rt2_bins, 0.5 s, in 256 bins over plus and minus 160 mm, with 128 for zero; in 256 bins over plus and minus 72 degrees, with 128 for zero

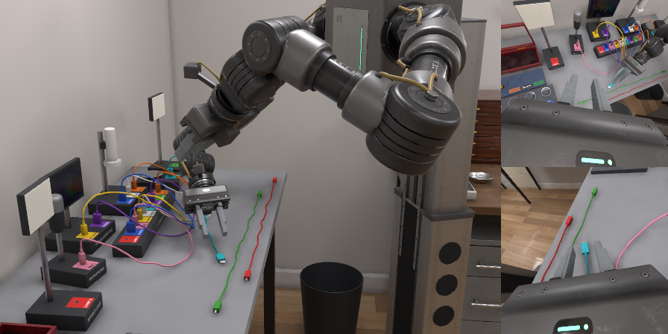R 464 20 62, -9 81 -57, 99 11 0, 37. L 538 272 341, 46 -54 -71, -76 -64 0, 27. Base. Camera 624 1255 625, -19 -93 -31, -98 20 -2

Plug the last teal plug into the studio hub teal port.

0 128 128 127 128 128 128 170 128 128 129 128 128 128 193 128 128 128
